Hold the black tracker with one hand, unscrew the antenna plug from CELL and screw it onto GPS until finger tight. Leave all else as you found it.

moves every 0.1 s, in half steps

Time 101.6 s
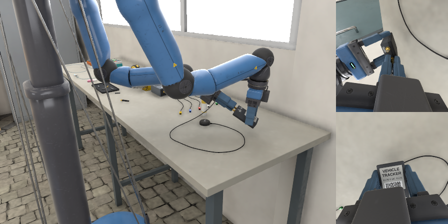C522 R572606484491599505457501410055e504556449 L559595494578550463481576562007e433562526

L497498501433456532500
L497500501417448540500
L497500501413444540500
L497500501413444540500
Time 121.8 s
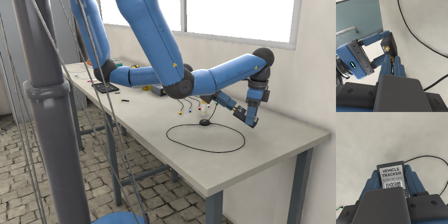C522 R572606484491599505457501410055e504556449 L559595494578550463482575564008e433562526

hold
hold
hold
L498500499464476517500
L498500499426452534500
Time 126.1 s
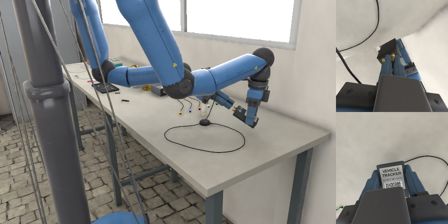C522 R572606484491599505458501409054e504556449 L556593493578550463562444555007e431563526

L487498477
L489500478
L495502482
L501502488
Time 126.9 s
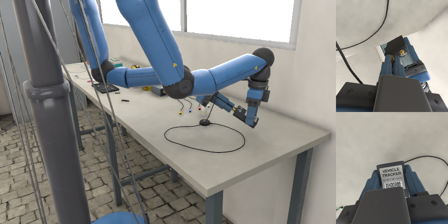C522 R572606484491599505458501409054e504556449 L556594488578550463562444555007e431563525

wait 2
L498500499
L497498501
L494498501
L494498501
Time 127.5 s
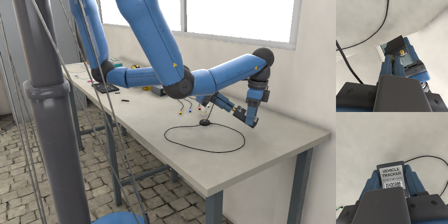C522 R572606484491599505458501409054e504556449 L555594488578550463562444555007e431563526

L497500501
L501502498
L504502498
hold
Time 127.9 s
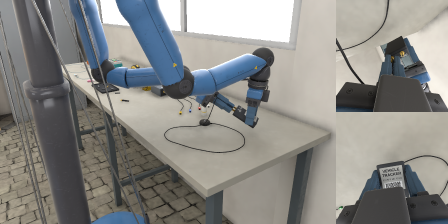C522 R572606484491599505458501409054e504556449 L555595488578550463562444555007e431563525

L501500498
hold
hold
L499498497536522483500
L499498497571546466500
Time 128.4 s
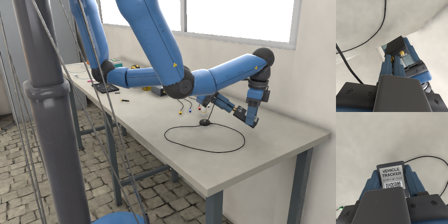C522 R572606484491599505457501410054e504556449 L556595488578550463562436545007e431562525

L499498497585554461500
L501500498586554459500
L501500498586556459500
L498500499587556460500
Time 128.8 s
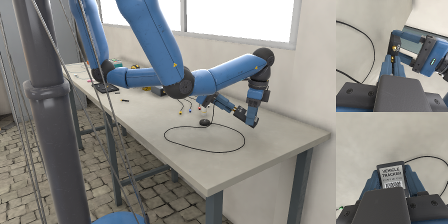C522 R572606484491599505457501410054e504556449 L556595488578550463541414471007e431562525

L498498499587554460500
L499498497585554461500
L501498498585556461500
L501498498586556459500
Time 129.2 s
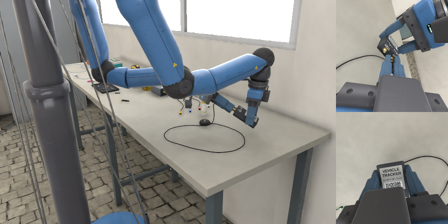C522 R572606484491599505458501409054e504556449 L556595488578550463501440420007e431562525

L501498498586554459500
L499498497586554459500
L499498497586556459500
L499498497585556461500
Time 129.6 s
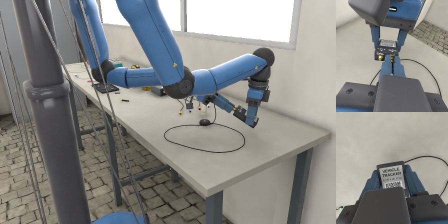C522 R572606484491599505458501409054e504556449 L556595488578550463450515414007e431563525

L499498497585554461500
L501498498586554459500
L499498497586556459500
L499498497585556461500
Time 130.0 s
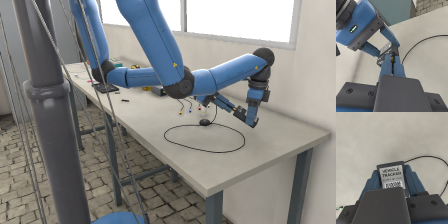C522 R572606484491599505458501409054e504556449 L556595488578550463439572468007e431562525

L498498499585556461500
L498498499586556459500
L496496499584554458500
L496496499579550462500
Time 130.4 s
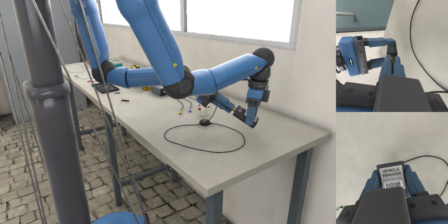C522 R572606484491599505458501409054e504556449 L556595488578550463466584543007e431563525

L496496499549532478500
L496498499517512492500
hold
hold
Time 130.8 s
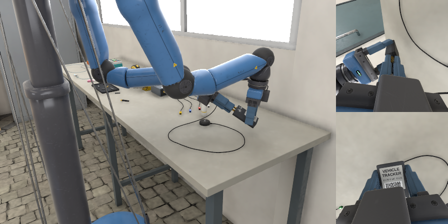C522 R572605484491599505458501409054e504556449 L556595488578550463482574565007e431563525

L496498499498500499510
L496498499498500499507
hold
L496498499499500502500
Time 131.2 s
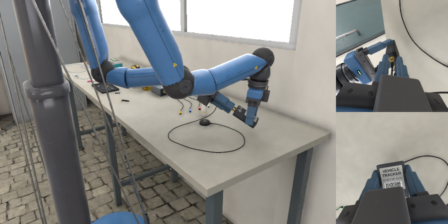C522 R572606484491599505457501410054e504556449 L555594488578550463483575564017e431563526

L498498499492496504500
L500498500464476517500
L498500499431456533500
L499500497415448539500
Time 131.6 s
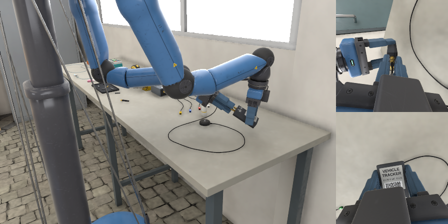C522 R572606484491599505457501410054e504556449 L555594488578550463458586528014e431563526

L501500498415446539500
L498500499415444539500
L498498499414444541500
L498498499413444540500
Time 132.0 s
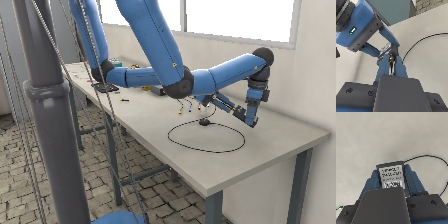C522 R572606484491599505458501409054e504556449 L556594488578550463438563453014e431563525

L498498499413444540500
L498500499414446541500
L498500499414446541500
L498500499414444541500
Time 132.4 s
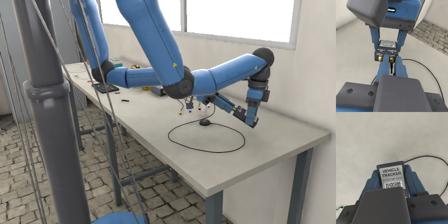C522 R572606484491599505458501409054e504556449 L556595488578550463459498409014e431562525

L498498499414444541500
L498498499413446540500
L498498499413444540500
L497500501414444541500
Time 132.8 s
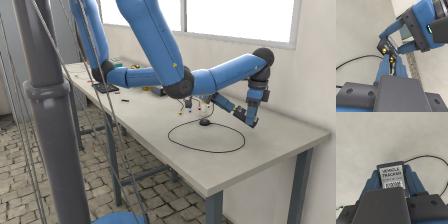C522 R572606484491599505458501409054e504556449 L556595488578550463507434425014e431562525

L498498499415446539500
L498498499414444538500
L498498499413444540500
L498500499414446541500
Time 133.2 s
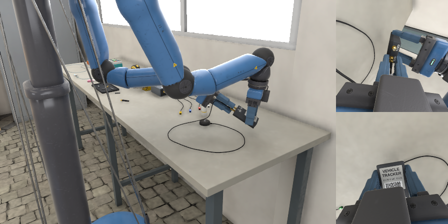C522 R572606484491599505458501409054e504556449 L556595488578550463551414491014e431563525

L498498499421450538500
L498498499450468524500
L498498499483488508500
hold
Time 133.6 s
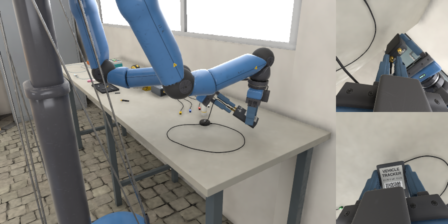C522 R572606484491599505458501409054e504556449 L556595488578551463561425526014e431562525

L497500501501500498486
hold
L498498499500500500500
hold
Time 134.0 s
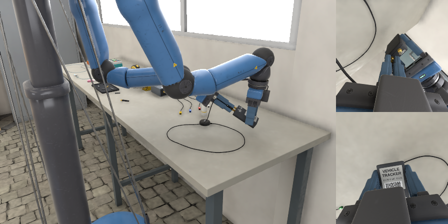C522 R572606484491599505458501409054e504556449 L556595488578551463561425526007e431562525

hold
L498498499
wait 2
L498498499536524483500
L498498499572548465500
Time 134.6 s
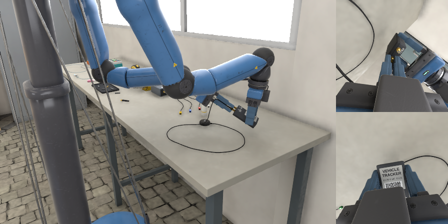C522 R572605484491599505457501409054e504556449 L556595488578551463556417504007e431562525

L498498499586554459500
L498498499586554459500
L498498499586556459500
L498498499586556459500
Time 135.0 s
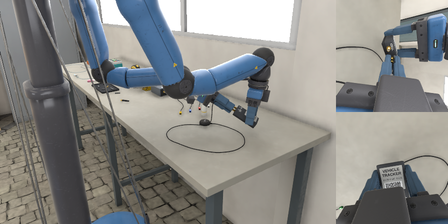C522 R572606484491599505457501410054e504556449 L556595488578550463516427434007e431563525

L498498499586556459500
L498498499587554460500
L498498499587554460500
L498498499586556459500
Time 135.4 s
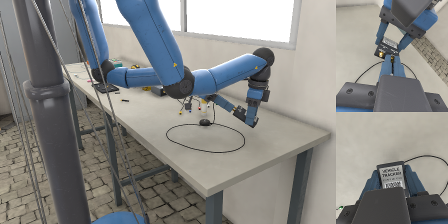C522 R572606484491599505458501409054e504556449 L556595488578550464472476407007e431563525

L498498499586556459500
L498498499586556459500
L498498499586556459500
L498498499586554459500
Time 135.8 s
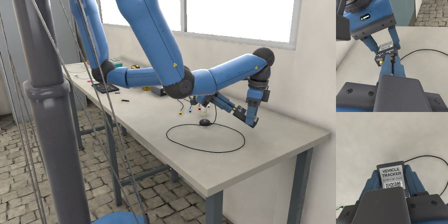C522 R572605484491599505457501410054e504556449 L556595488578550463438553442007e431562525

L498500499587554460500
L498498499587556460500
L498498499586556459500
L498498499586556459500
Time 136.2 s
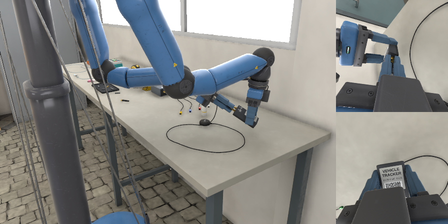C522 R572605484491599505457501410054e504556449 L556595488578550463451586515007e431562525

L498498499586556459500
L498498499580552460500
L498498499550532476500
hold
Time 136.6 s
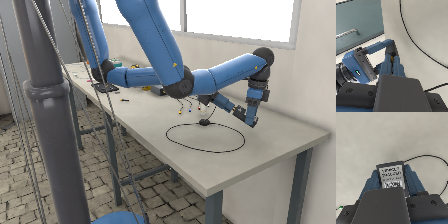C522 R572606484491599505457501410054e504556449 L556595488578550463481575563007e431562525

hold
hold
L498498499501500498510
L498498499501500498507
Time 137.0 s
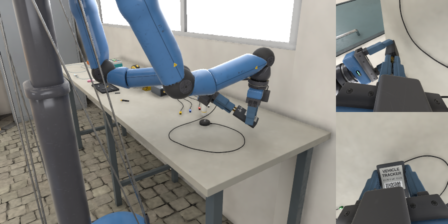C522 R572605484491599505457501410054e504556449 L556595488578550463482575564007e431562525

hold
hold
L498500499488494507500
L498500499455472520500
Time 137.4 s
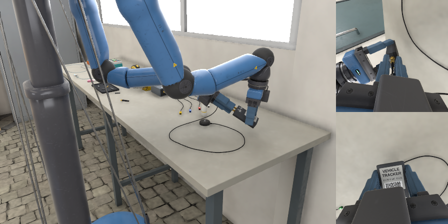C522 R572606484491599505457501409054e504556449 L556595488578550463476579557014e431562525

L498500499427454533500
L497500498415446539500
L497498501414444541500
L498498499414446541500
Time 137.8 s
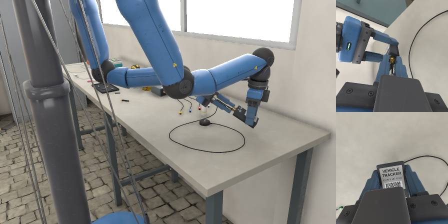C522 R572606484491599505458501409054e504556449 L556595488578550463442580486014e431562525

L498500499414446541500
L498500499414444541500
L498498499414444541500
L498498499413444540500
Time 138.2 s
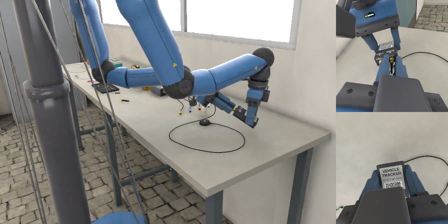C522 R572606484491599505458501409054e504556449 L556595488578550463444530422014e431562525

L498498499413444540500
L497500501414446541500
L498498499414446541500
L498498499415444539500
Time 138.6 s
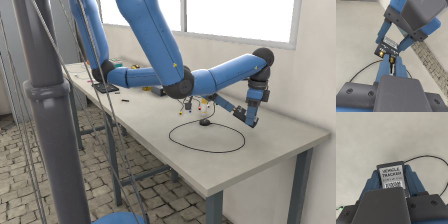C522 R572606484491599505458501409054e504556449 L556595488578550463484459410014e431562525

L498498499415444539500
L498500499413444540500
L498498499413444540500
L497498501414446541500
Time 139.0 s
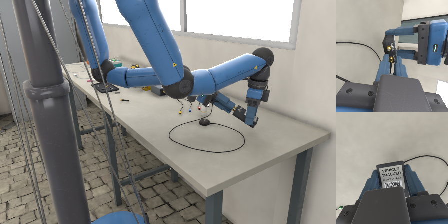C522 R572606484491599505458501409054e504556449 L556595488578550463534416457014e431562525

L498500499414446541500
L498500499413444540500
L497498498424452533500
L497498498458472520500
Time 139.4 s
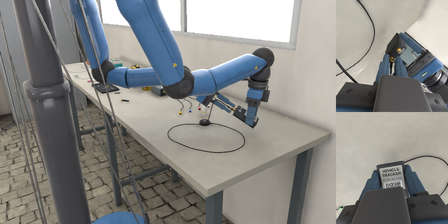C522 R572606484491599505458501409054e504556449 L556595488578550463560424524014e431562525

hold
hold
L498498499500500500486
hold
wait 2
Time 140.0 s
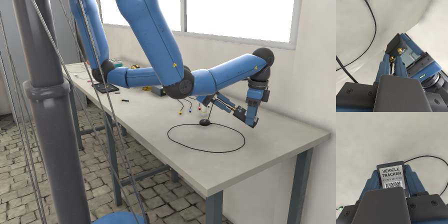C522 R572606484491599505458501409054e504556449 L556595488578551463561425527014e431562525

hold
hold
hold
hold
L499498502537524481500
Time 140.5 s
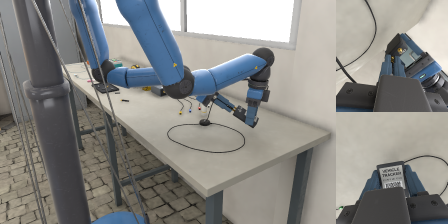C522 R572606484491599505457501410054e504556449 L556595488578551463560423522007e431562525

L499498502574548466500
L498498499586554459500
L498498499586554459500
L498498499586556459500
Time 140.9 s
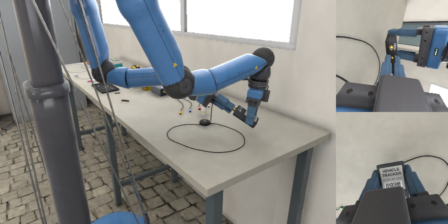C522 R572605484491599505457501410054e504556449 L556595488578550463528419449007e431562525

L500498500586556459500
L500498500586554459500
L498498499586554459500
L498498499586556459500
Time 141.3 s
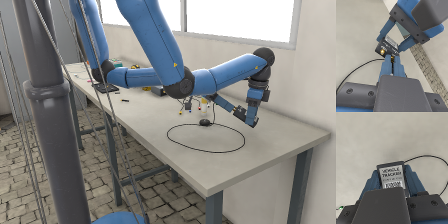C522 R572605484491599505457501410054e504556449 L556595488578550463478467408007e431562525

L498496499586556459500
L498496499586556459500
L499496497587556458500
L499498497587556458500
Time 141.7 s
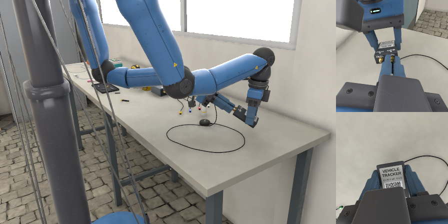C522 R572605484491599505458501409054e504556449 L556595488578550463444529422007e431562525

L499498497586556459500
L499498497586556459500
L499498497586556459500
L497498498586556459500
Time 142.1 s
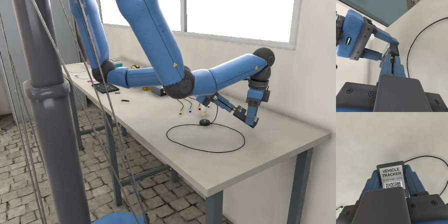C522 R572606484491599505458501409054e504556449 L556595488578550463444583496007e431562525

L497498498586556459500
L498498496586556459500
L498498496579552462500
L497498498550532476500
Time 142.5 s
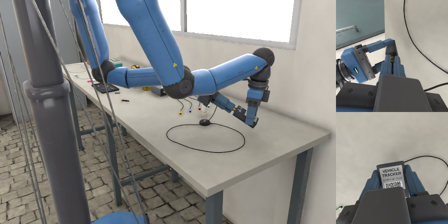C522 R572606484491599505458501409054e504556449 L556595488578550463480576561007e431562525

L497500498517512492500
hold
hold
L498498499498500499510
L498498499498500499507
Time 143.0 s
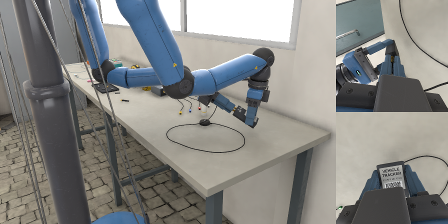C522 R572606484491599505458501409054e504556449 L556595488578550463482574564007e431562525

hold
hold
L497500498495496504500
L498500499463478519500
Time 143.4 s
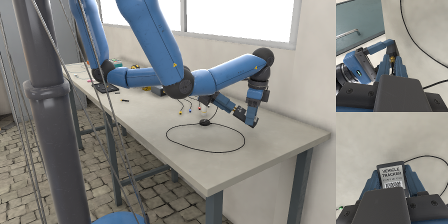C522 R572606484491599505457501410054e504556449 L556595488578550463481576563014e431562525

L497500501430456532500
L497500501416446538500
L498500499414446541500
L498500499414446541500
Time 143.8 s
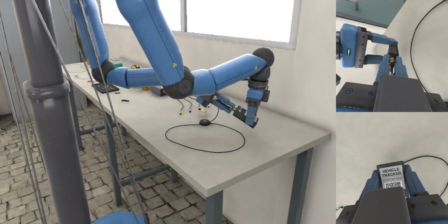C522 R572606484491599505457501409054e504556449 L556595488578550463446584500014e431562525

L497498501414444541500
L497500501414444541500
L498500499414444541500
L498498499414446541500
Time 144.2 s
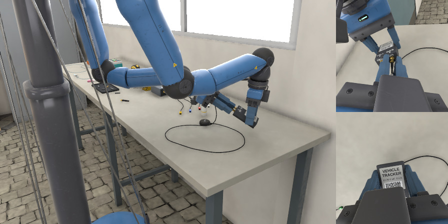C522 R572606484491599505457501409054e504556449 L556595488578550463441541431014e431562525

L498498499413446540500
L498498499413444540500
L498500499415444539500
L498498499415444539500
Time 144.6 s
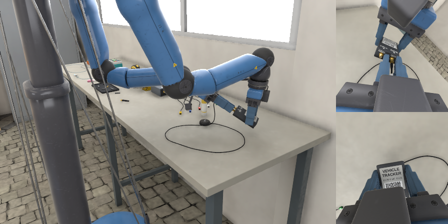C522 R572606484491599505458501409054e504556449 L556595488578550463469480407014e431562525

L498498499414446541500
L498498499413446540500
L498500499413444540500
L497500501414444541500
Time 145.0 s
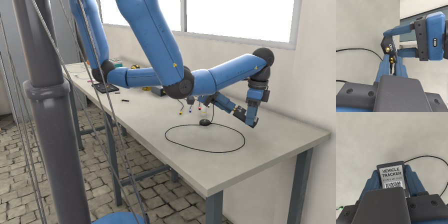C522 R572606484491599505458501409054e504556449 L556595488578550463526420446014e431562525

L497498501414446541500
L498498499414446541500
L498498499419448537500
L498498499451468522500
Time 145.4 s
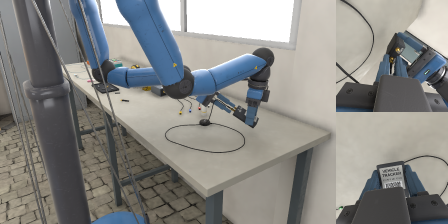C522 R572606484491599505458501409054e504556449 L556595488578550463559421518014e431562525

L498500499483488508500
hold
L498498499500500500486
hold
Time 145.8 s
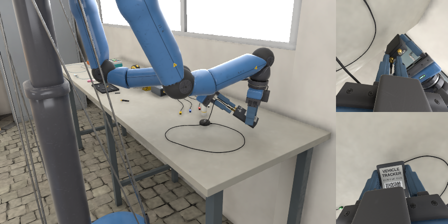C522 R572606484491599505458501409054e504556449 L556595488578550463561425527014e431562525

L498498499
hold
hold
hold
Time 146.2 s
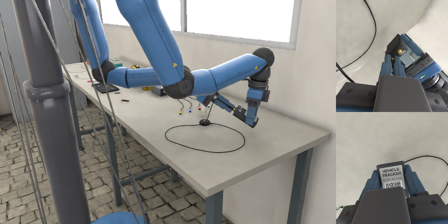C522 R572606484491599505457501410054e504556449 L556595488578551463561425527008e431562525

hold
hold
L498498499537524481500
L498498499572548465500
L498498499586554459500
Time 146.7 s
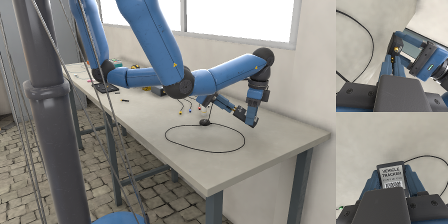C522 R572606484491599505457501410054e504556449 L556595488578550463552415495007e431562525

L498498499586554459500
L498498499586556459500
L498498499587556460500
L498500499587554460500
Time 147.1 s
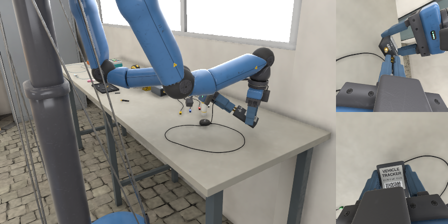C522 R572606484491599505457501410054e504556449 L556595488578550463503438422007e431562525

L498500499586556459500
L498500499586556459500
L498498499586554459500
L498498499587554460500
